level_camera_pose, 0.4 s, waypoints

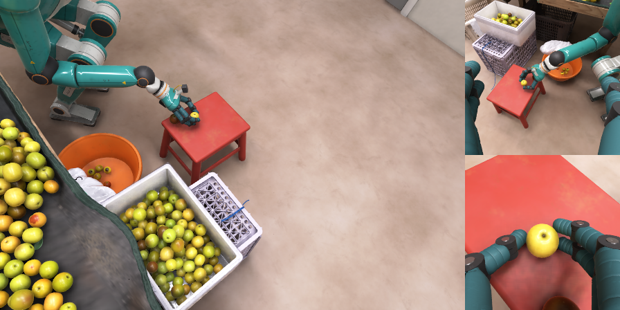R -12 954 702, 74 66 -12, -2 -16 -99, 29, tips 0 -25 146, 12 19 147, -12 22 147. L -13 501 973, -33 52 -79, -91 5 41, 126, tips 0 75 145, 12 -74 147, -12 -74 147. Camera 1241, 12 86 49, 99 -14 0
R497739426574566488498484401029t500500500i500500500m500500500 L497625493467552421409505541126t500500500i500500500m500500500

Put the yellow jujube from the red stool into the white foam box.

R495726420572567481487486402012t500506498i500496499m500496499
